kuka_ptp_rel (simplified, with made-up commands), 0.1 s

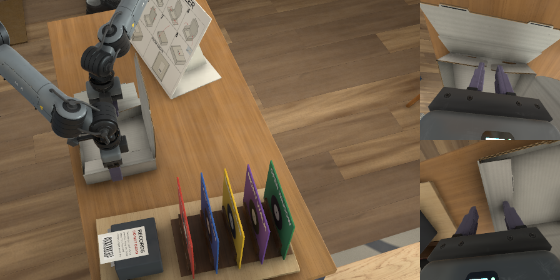R joints 3 15 -17 78 -48 -69 0, 382 -205 56, 0 0 -100, -89 45 0, 56. L joints 2 -1 -66 74 -7 -75 46, 203 -105 52, 1 -1 -100, 45 89 0, 26. Torso joints 714. Base. Camera 1112 -497 1181, -45 39 -80, 65 76 1

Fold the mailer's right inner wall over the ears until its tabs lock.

R: PTP_REL {A1 0.83, A2 0.33, A3 -1.61, A4 -2.22, A5 2.04, A6 1.80, A7 -0.97}
R: GRIP(56.4)
L: GRIP(34.3)
